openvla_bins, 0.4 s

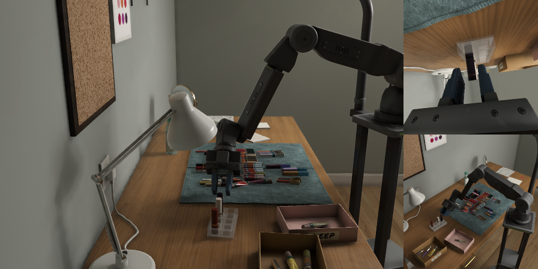R 53 148 1164, -11 88 -46, 99 4 -17, 26. Camera 1247, -1 -96 -29

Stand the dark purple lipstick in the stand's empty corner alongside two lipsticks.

131 84 139 128 128 128 122
